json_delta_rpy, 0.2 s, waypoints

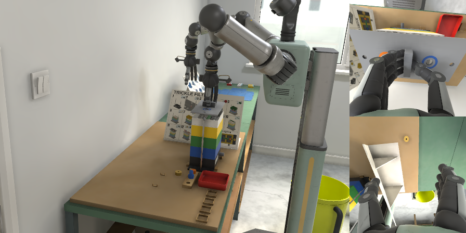R 583 -346 328, 0 0 -100, 2 -100 0, 126, tips 0 -74 145, 23 73 147, 0 73 147, -23 73 147. L 370 106 319, 0 -4 -100, -1 100 -4, 9, tips 0 14 144, 23 -13 146, 0 -13 146, -23 -13 147. Base. Camera 77 1702 739, 26 -92 -29, -96 -29 4

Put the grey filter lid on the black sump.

{"right": {"position": {"x": -0.1, "y": 0.5, "z": 0.2}, "rotation": {"roll": -0.1, "pitch": 0.0, "yaw": 0.0}, "thumb": {"thumb_x": 0.0, "thumb_y": 0.3, "thumb_z": -0.1}, "index": {"index_x": 0.0, "index_y": -0.7, "index_z": -0.2}, "middle": {"middle_x": 0.0, "middle_y": -0.7, "middle_z": -0.2}, "ring": {"ring_x": 0.0, "ring_y": -0.7, "ring_z": -0.2}}, "left": {"position": {"x": -0.8, "y": 0.6, "z": -9.5}, "rotation": {"roll": -0.4, "pitch": 0.0, "yaw": 0.0}, "grip": 0.00, "thumb": {"thumb_x": 0.0, "thumb_y": -30.1, "thumb_z": -18.0}, "index": {"index_x": 0.0, "index_y": 18.1, "index_z": -7.9}, "middle": {"middle_x": 0.0, "middle_y": 19.4, "middle_z": -8.6}, "ring": {"ring_x": 0.0, "ring_y": 19.4, "ring_z": -9.0}}, "base": {"forward": 0.2, "left": 0.0, "turn_left": 0.0}}
